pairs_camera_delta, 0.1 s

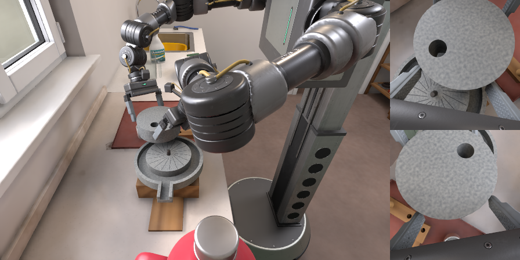R -170 -57 857, 23 96 15, -72 27 -64, 110. L -80 2 781, -46 51 73, 71 -28 65, 110. Base. Camera 659, 0 -79 -62

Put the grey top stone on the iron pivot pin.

R: position x=+15 y=+4 z=-13 rotation rx=-2.0 ry=-0.9 rz=-2.5 | L: position x=-8 y=-13 z=+2 rotation rx=+2.0 ry=-1.3 rz=+1.9 grip=-1 | base forward=+0 left=+0 turn_left=+0.7
